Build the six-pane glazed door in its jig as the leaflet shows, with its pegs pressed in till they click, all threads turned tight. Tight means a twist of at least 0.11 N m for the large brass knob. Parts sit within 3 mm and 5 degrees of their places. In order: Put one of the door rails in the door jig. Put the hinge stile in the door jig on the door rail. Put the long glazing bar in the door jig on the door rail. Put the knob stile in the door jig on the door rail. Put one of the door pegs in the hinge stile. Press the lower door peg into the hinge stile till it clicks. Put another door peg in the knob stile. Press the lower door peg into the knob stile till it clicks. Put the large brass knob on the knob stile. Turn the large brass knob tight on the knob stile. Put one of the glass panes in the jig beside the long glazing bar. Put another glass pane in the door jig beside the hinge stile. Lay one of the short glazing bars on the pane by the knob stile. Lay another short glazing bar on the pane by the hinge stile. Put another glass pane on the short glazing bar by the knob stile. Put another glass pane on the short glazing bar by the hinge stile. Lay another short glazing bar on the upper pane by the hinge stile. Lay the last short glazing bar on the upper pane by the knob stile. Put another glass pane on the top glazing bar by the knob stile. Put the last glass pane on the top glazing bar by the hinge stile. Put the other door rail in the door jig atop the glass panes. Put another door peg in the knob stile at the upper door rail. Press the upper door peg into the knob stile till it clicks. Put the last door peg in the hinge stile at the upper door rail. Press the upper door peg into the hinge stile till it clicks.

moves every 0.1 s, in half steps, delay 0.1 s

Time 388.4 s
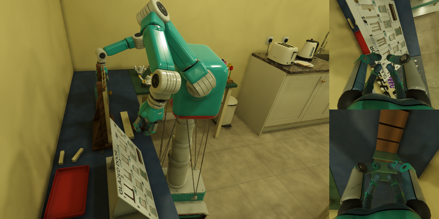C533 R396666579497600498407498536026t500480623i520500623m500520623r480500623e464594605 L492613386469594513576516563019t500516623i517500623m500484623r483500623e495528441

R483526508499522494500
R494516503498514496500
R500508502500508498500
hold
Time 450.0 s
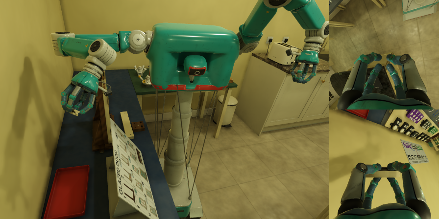C533 R437589377465567435510434426022t500482622i519500622m500518622r482500622e402563459 L661583450488594468435516574019t500516623i517500623m500484623r483500623e605498452

Ri478498487m502480489r520498489
R500498500498498500500i478498487m502480489r520498489
Ri478498487m502480489r520498489
R500498502500500500500i478498487m502480489r520498489
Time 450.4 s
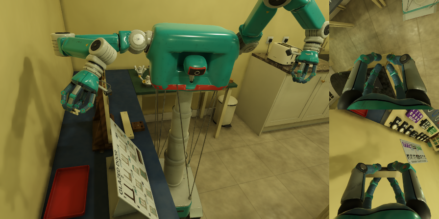C533 R437588377465567434511433426022t500482622i519500622m500518622r482500622e402563459 L661582450488594468435516574019t500516623i517500623m500484623r483500623e605498452

Ri478498487m502480489r520498489
Ri478498487m502480489r520498489
Ri478498487m502480489r520498489
Ri478498487m502480489r520498489 B499501495
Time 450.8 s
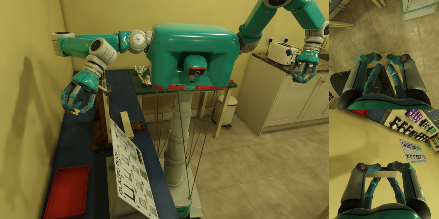C533 R437588377465567434511433426022t500482622i519500622m500518622r482500622e402563459 L661582450488594468435516574019t500516623i517500623m500484623r483500623e605498452

Ri478498487m502480489r520498489 B497501486
R498496504i478498487m502480489r520498489 B495501475
Ri478498487m502480489r520498489 L497496506 B493500467
R498496506i478498487m502480489r520498489 B491499459
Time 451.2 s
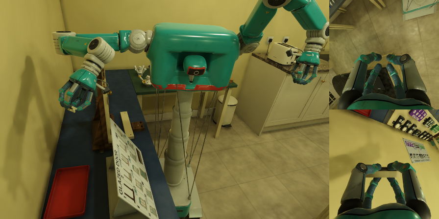C533 R430588384461567437507433426022t500482622i519500622m500518622r482500622e399563471 L658583445486594469439516578019t500516623i517500623m500484623r483500623e602498450

Ri478498487m502480489r520498489 L498498500 B490498449
R498498502i478498487m502480489r520498489 B489497438
Ri478498487m502480489r520498489 L500498500 B488496431
Ri478498487m502480489r520498489 L500498500 B486494424
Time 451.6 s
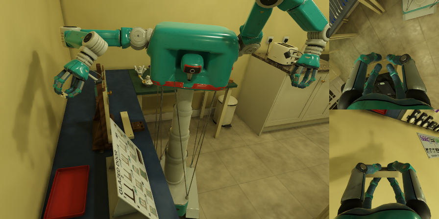C533 R416588404454567442497433425022t500482622i519500622m500518622r482500622e397563492 L650582435482594471449516585019t500516623i517500623m500484623r483500623e596498447

R500498502i478498487m502480489r520498489 B485492418
Ri478498487m503480489r520497489 B485491410
R498498500i478498487m503480489r520497489 L498498498 B485490402
Ri478498487m503480490r520497489 B485489397
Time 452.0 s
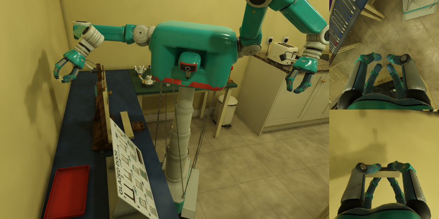C533 R400588440442567453482433428022t500482622i519500622m500518622r482500622e401563535 L635583421476594476468516593019t500516623i517500623m500484623r483500623e582499444

Ri478497487m503480490r520497489 B486487397
Ri478497487m503480490r520497490 B487486397
R500498500i477497487m503480490r520497490 B488484401
Ri477497487m503480490r520497490 B490483409
